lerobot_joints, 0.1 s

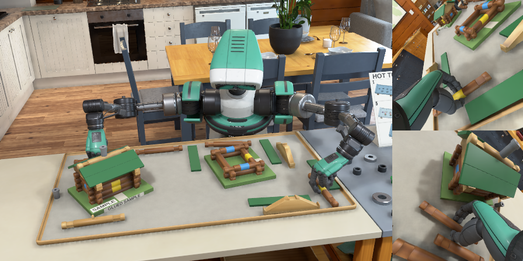R joints 110 77 -59 80 89 -93 -12, 570 -495 845, -25 -7 -97, 93 25 -26, 24, tips 14 28 124, 23 66 125, 6 67 126, -10 40 61, -22 39 55. L joints 128 41 -90 44 125 -88 -69, 703 296 842, 0 1 -100, -26 97 1, 15, tips 15 -32 124, 23 -62 125, 6 -62 126, -10 -42 57, -22 -42 51. Torso joints 44. Base. Camera 1932 46 1627, -90 -12 -42, -11 99 -4
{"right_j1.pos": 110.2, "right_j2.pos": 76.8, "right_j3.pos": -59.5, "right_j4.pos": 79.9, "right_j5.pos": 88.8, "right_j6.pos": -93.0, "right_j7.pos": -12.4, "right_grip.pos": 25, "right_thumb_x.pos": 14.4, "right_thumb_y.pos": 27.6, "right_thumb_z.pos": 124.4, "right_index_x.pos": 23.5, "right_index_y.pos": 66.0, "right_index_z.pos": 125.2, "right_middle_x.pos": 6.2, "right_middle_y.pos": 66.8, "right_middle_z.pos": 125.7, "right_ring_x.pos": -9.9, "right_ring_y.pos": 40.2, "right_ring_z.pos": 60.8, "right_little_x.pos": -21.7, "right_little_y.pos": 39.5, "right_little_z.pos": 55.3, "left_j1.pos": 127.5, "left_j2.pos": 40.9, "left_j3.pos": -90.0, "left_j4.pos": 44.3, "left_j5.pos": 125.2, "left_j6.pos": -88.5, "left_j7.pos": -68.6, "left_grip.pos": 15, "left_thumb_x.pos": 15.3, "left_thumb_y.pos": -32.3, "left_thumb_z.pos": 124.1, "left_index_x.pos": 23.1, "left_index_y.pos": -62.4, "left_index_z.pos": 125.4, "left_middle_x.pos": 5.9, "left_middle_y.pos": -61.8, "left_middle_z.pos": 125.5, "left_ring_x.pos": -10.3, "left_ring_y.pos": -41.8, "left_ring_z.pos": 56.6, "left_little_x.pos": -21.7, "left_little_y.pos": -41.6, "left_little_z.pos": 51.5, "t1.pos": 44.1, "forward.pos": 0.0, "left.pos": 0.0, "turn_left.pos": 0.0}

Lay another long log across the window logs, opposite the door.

{"right_j1.pos": 110.1, "right_j2.pos": 77.0, "right_j3.pos": -59.4, "right_j4.pos": 80.1, "right_j5.pos": 88.9, "right_j6.pos": -92.7, "right_j7.pos": -12.4, "right_grip.pos": 26, "right_thumb_x.pos": 14.6, "right_thumb_y.pos": 27.5, "right_thumb_z.pos": 124.4, "right_index_x.pos": 23.6, "right_index_y.pos": 66.4, "right_index_z.pos": 125.3, "right_middle_x.pos": 6.2, "right_middle_y.pos": 66.3, "right_middle_z.pos": 125.7, "right_ring_x.pos": -10.0, "right_ring_y.pos": 40.3, "right_ring_z.pos": 60.8, "right_little_x.pos": -20.8, "right_little_y.pos": 39.8, "right_little_z.pos": 54.6, "left_j1.pos": 127.5, "left_j2.pos": 40.9, "left_j3.pos": -90.0, "left_j4.pos": 44.3, "left_j5.pos": 125.1, "left_j6.pos": -88.5, "left_j7.pos": -68.6, "left_grip.pos": 0, "left_thumb_x.pos": 17.2, "left_thumb_y.pos": -50.5, "left_thumb_z.pos": 117.6, "left_index_x.pos": 22.0, "left_index_y.pos": -53.6, "left_index_z.pos": 122.8, "left_middle_x.pos": 5.5, "left_middle_y.pos": -53.0, "left_middle_z.pos": 121.6, "left_ring_x.pos": -10.5, "left_ring_y.pos": -41.9, "left_ring_z.pos": 56.7, "left_little_x.pos": -21.5, "left_little_y.pos": -42.2, "left_little_z.pos": 50.7, "t1.pos": 44.1, "forward.pos": -0.1, "left.pos": 0.0, "turn_left.pos": 0.0}
